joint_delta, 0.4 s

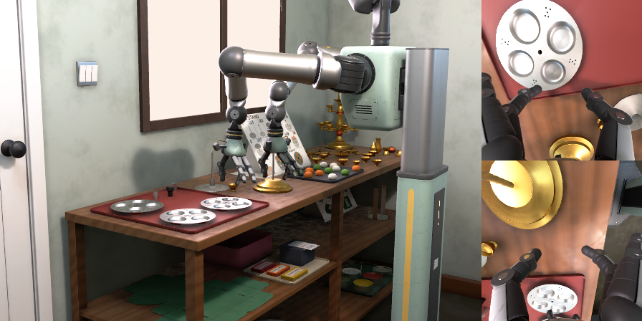R joints 103 -5 -118 99 -59 9 13, 420 73 85, -1 -1 -100, -100 0 1, 65, tips 0 -43 145, 23 101 131, 0 40 146, -23 101 131. L joints 101 39 -119 106 -72 -3 -39, 504 248 88, 3 12 -99, 97 -26 0, 64, tips 0 42 145, 23 -103 129, 0 -40 147, -23 -102 129. Torso joints 735. Base. Camera -719 2005 532, 55 -82 -17, -83 -56 0

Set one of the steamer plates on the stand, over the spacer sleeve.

R500498500499499500501499t500500500i500502499m500500500r500502499 L500502500501501499499501t500501500i500500500m500500500r500499500 B499541500
